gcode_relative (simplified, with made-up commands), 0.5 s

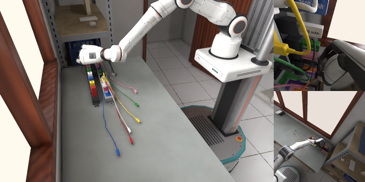R 860 -267 111, 10 -90 -43, 99 5 13, 0, tips 22 53 154, 26 79 158, 10 65 88, -14 61 79, -32 60 72. Base. Camera 882 820 651, -25 -76 -61, -95 31 0

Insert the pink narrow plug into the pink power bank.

G91 G1 X0.0 Y8.8 Z3.0 A0.0 B0.0 C0.0 S3.7
M100 (thumb) 0.5 -6.0 0.1
M100 (index) -0.5 6.0 -0.2
M100 (middle) -0.5 -2.9 12.4
M100 (ring) 0.2 -3.1 8.1
M100 (little) 0.2 -2.5 7.3
